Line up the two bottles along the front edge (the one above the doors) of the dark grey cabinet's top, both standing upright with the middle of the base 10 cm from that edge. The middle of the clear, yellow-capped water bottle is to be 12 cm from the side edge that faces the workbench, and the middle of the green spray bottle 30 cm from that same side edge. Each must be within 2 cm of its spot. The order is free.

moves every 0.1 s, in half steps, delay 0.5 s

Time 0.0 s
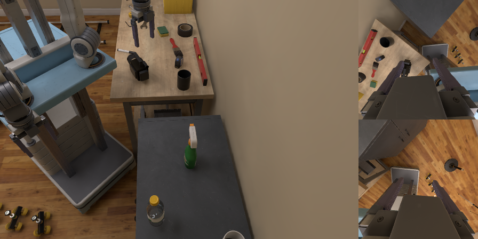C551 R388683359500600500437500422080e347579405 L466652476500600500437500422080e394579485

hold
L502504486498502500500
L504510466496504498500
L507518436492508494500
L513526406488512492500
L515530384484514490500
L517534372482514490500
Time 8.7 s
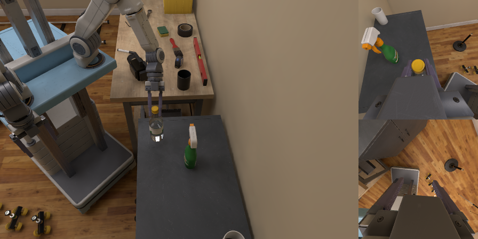C551 R388683359500600500437500422080e347579405 L480703415502570429400500497031e444594470

hold
hold
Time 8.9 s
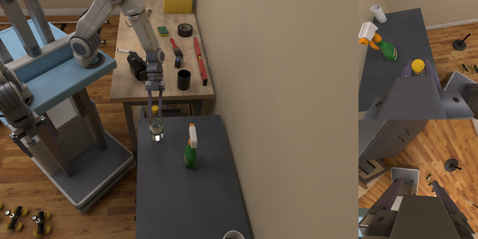C551 R388683359500600500437500422080e347579405 L480706417502570429400500498031e446595471

L500506500500500500540
L500504500500500500540
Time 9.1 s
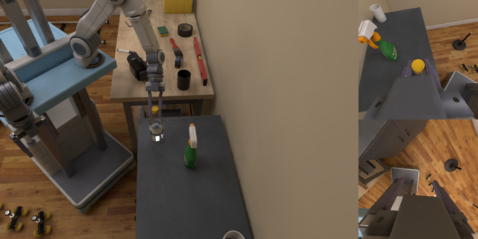C551 R388683359500600500437500422080e347579405 L480707417502570429400500498031e447596471

L500502498500500500540
L500494500500500500511
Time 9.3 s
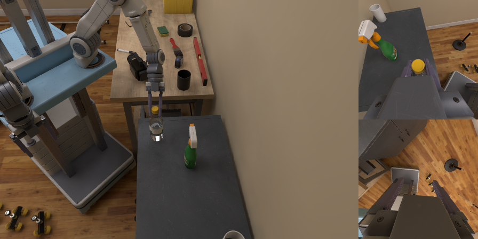C551 R388683359500600500437500422080e347579405 L480707417502570429400500498031e447596471

L500478500
L502456498
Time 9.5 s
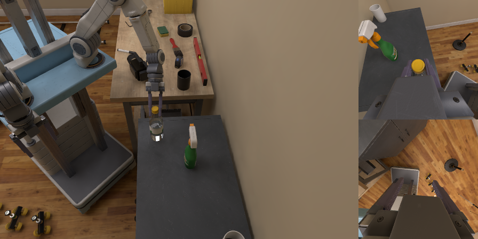C551 R388683359500600500437500422080e347579405 L480707417502570429400500498031e447596471

L510424492
L518406486
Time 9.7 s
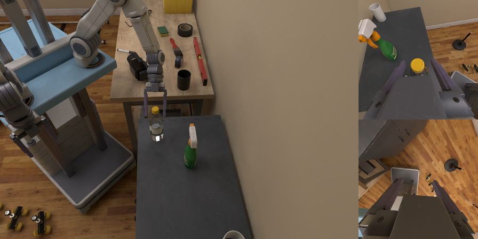C551 R388683359500600500437500422080e347580405 L480708417502570429400500498079e448597471

L530416480
L534442478
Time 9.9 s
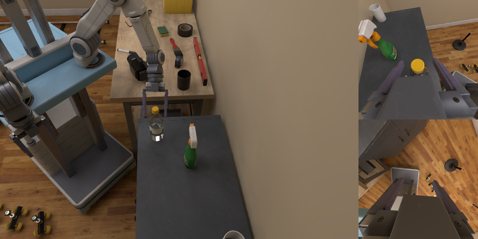C551 R388683359500600500437500422080e347580405 L480707417502570429400500498080e447596471

L528472482
hold
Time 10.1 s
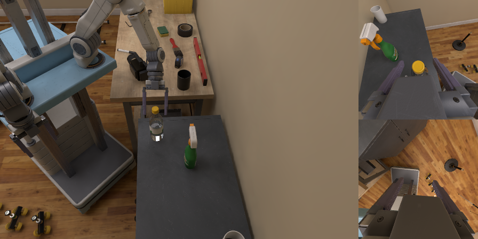C551 R388683359500600500437500422080e347580405 L480703417502570429400500497080e445595472

hold
hold
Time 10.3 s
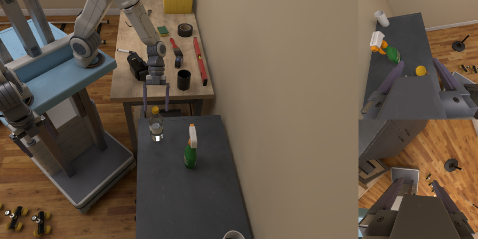C551 R388683359500600500437500422080e347579405 L482694416502570429400500498080e440591473

L514500492502500500500
L532500482506498500500
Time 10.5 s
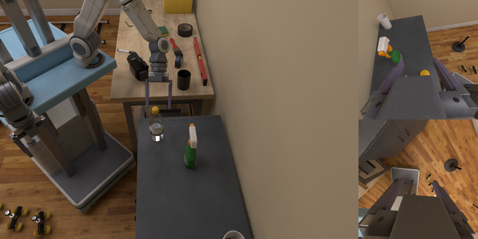C551 R388683359500600500437500422080e347579405 L485690414502571429400500498080e437590473

L562498465510496500500
L584496455512496500500
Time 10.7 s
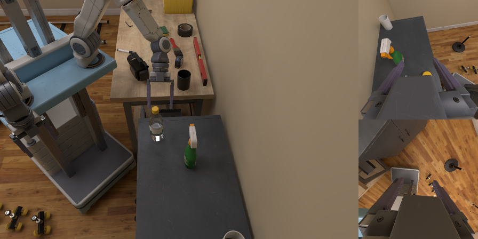C551 R388683359500600500437500422080e347579405 L486689413502571429400500498080e437590473

L600494447514494500500
L605494443514494500500
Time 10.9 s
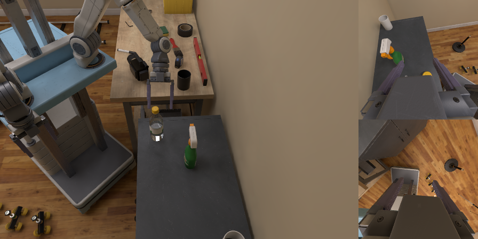C551 R388683359500600500437500422080e347579405 L486689413502570429400500498080e438590473

L603500441514494500500
L595506441514494500500
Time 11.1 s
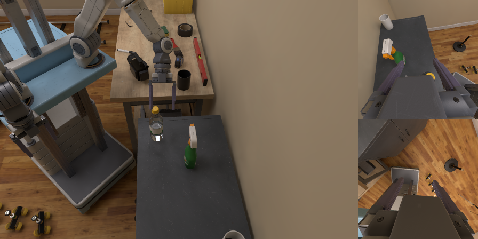C551 R388683359500600500437500422080e347579405 L489689411502572431400500497080e438590472

L576512449512494500500
L554514461508494500500
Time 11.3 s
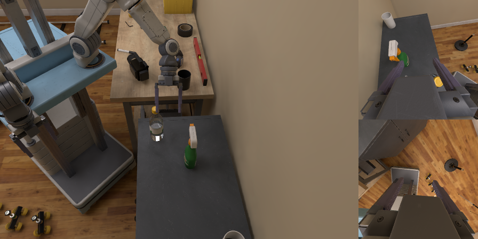C551 R388683359500600500437500422080e347579405 L497689407503575433400500496080e442593469

L530510478
hold
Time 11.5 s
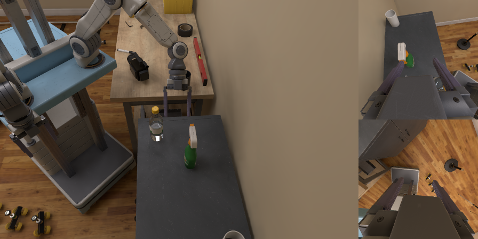C551 R388683359500600500437500422080e347579405 L506688402503578437400500494080e446597466

hold
hold
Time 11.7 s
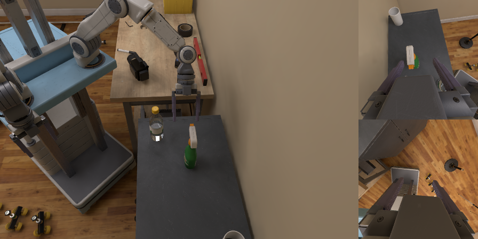C551 R388683359500600500437500422080e347579405 L514689397504580441400500493080e451602462

L504520486
L506540472
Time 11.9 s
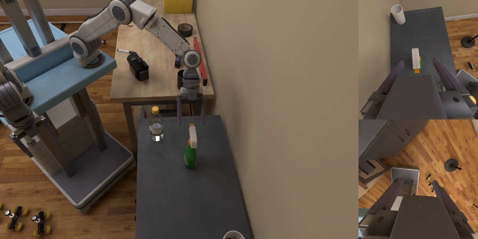C551 R388683359500600500437500422080e347579405 L519690394505582443400500491080e455607459

L506562458
L504568456
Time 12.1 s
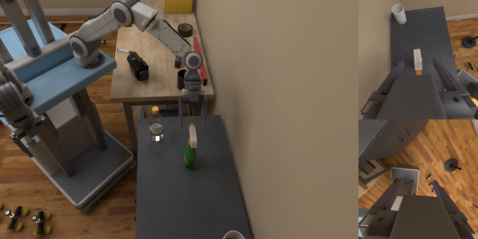C551 R388683359500600500437500422080e347579405 L520691393505582443400500491080e456608458

L504558464
L502542474
L502522486
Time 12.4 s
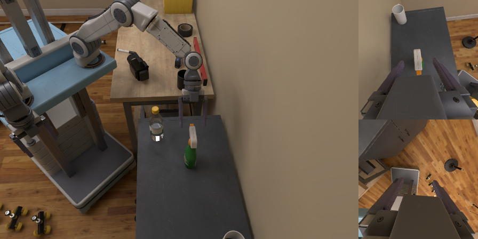C551 R388683359500600500437500422080e347579405 L520691392505582443400500491080e456609457

hold
L500502498
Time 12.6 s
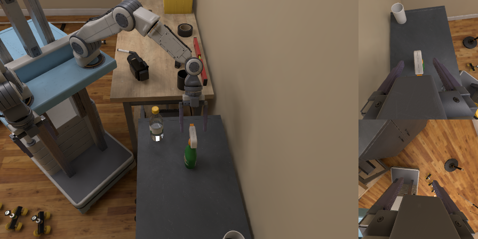C551 R388683359500600500437500422080e347579405 L520696389505582443400500491080e458612455

hold
hold
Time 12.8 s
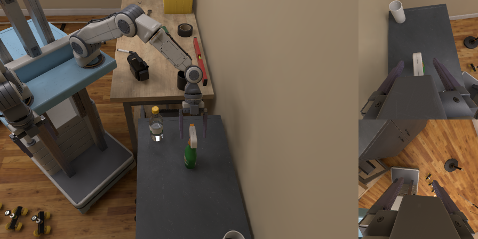C551 R388683359500600500437500422080e347579405 L521702385505582443400500491080e460616452

L500500500500500500460
L500500500500500500460
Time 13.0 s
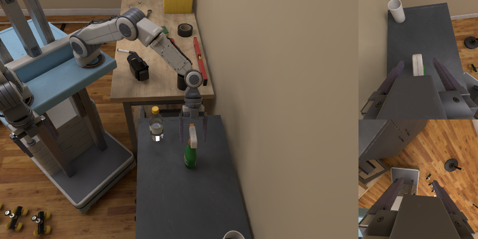C551 R388683359500600500437500422080e347579405 L521705384505582443400500491080e460618451

L500500500500500500460
L500500500500500500460
hold
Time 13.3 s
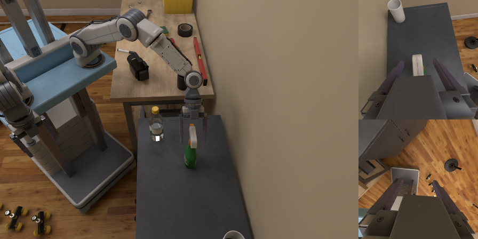C551 R388683359500600500437500422080e347579405 L521705383505582443400500491080e460619451

hold
L500492500
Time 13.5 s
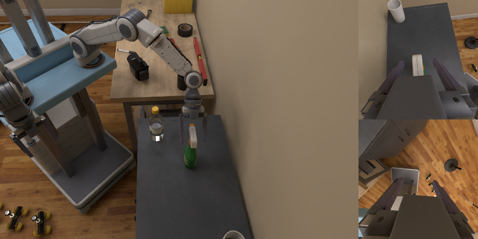C551 R388683359500600500437500422080e347579405 L521705383505582443400500491066e460619451

L500480500
L500466500
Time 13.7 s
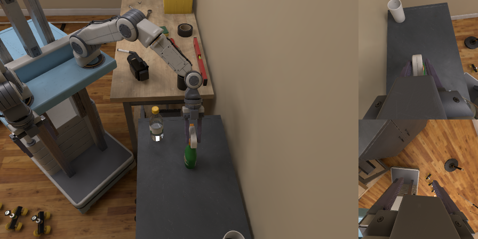C551 R388683359500600500437500422080e347579405 L521705383505582443400500491026e460619451

L500454500
L500458500
L500472502
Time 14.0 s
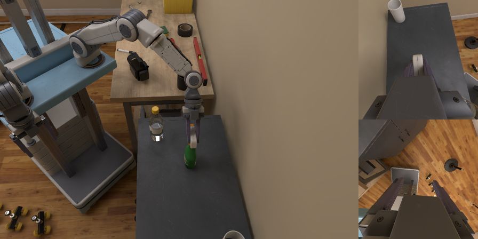C551 R388683359500600500437500422080e347579405 L521705383505582443400500491024e460619451

hold
hold
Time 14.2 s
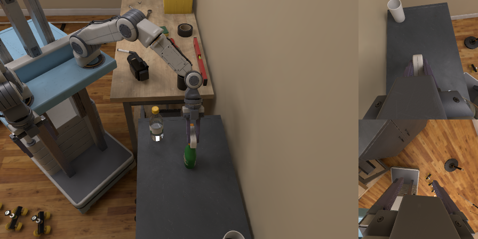C551 R388683359500600500437500422080e347580405 L521705383505582443400500491024e460618451

hold
L488498496500504500500
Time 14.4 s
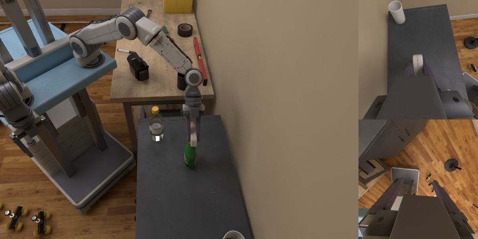C551 R388683359500600500437500422080e347580405 L521701383505582443400500491024e459617451

L472498492500510500500
L446496487500518500500
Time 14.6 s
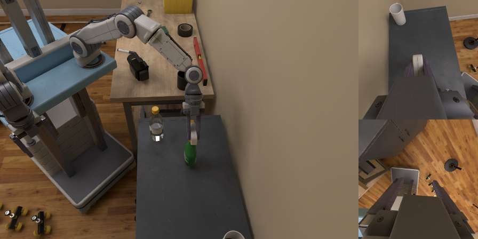C551 R388683359500600500437500422080e347579405 L521699383505582443400500491024e459616452

L426496483500526500500
L404496477502532500500
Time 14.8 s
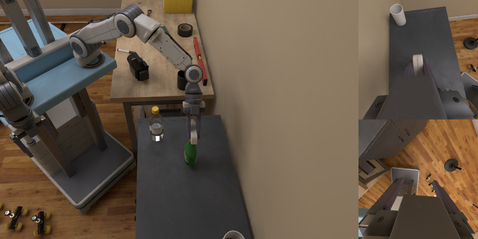C551 R388683359500600500437500422080e347579405 L521698384505582443400500491024e459615452

L388498473502538500500
L380504471500540500500
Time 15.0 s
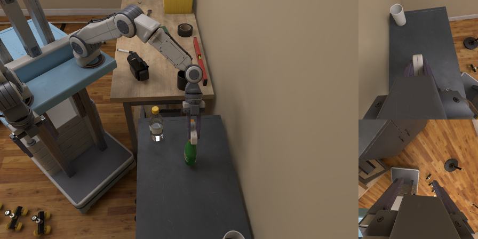C551 R388683359500600500437500422080e347579405 L520698383505582443400500491024e459615452

L384510473500540502500
L404518479500532502500
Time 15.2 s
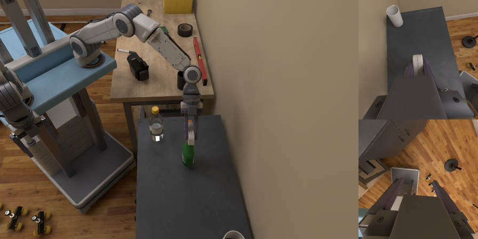C551 R388683359500600500437500422080e347579405 L517698382502582442400500496024e457614451

L428526485500524500500
L458526492500514500500
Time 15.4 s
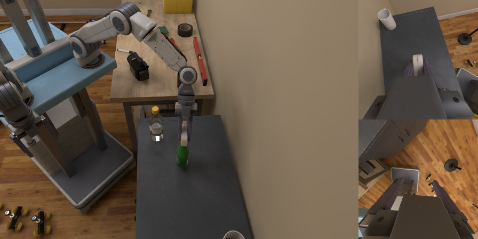C551 R388683359500600500437500422080e347579405 L509698380497582443400500505024e455612450

L480524496
L494518500
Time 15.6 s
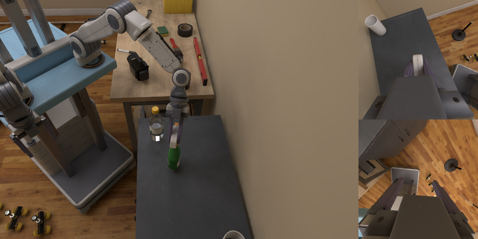C551 R388683359500600500437500422080e347579405 L499698378491582444401501517024e452609449

L500512502
L500504502
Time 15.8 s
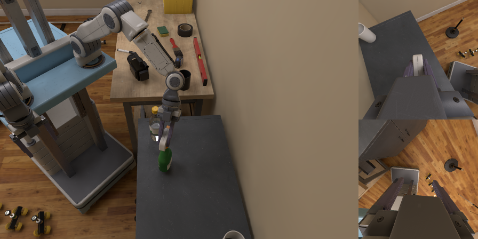C551 R388683359500600500437500422080e347579405 L489700375484582445404500528024e449608447

hold
hold
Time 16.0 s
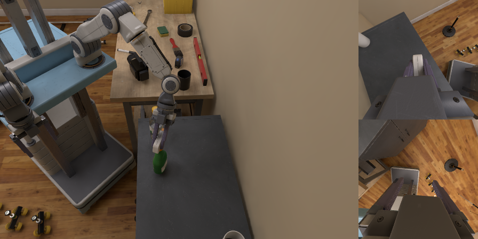C551 R388683359500600500437500422080e347579405 L484703374481582446406500533024e449609446

L500504500500500500540
L500502500500500500540
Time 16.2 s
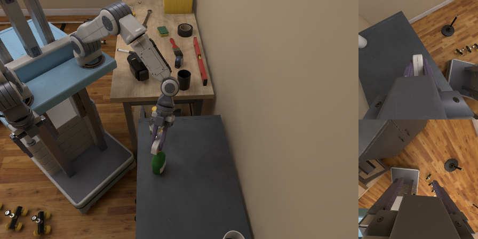C551 R388683359500600500437500422080e347579405 L484705374481582446406500534024e449610445

L500502500502500500540
L500496500500500500527
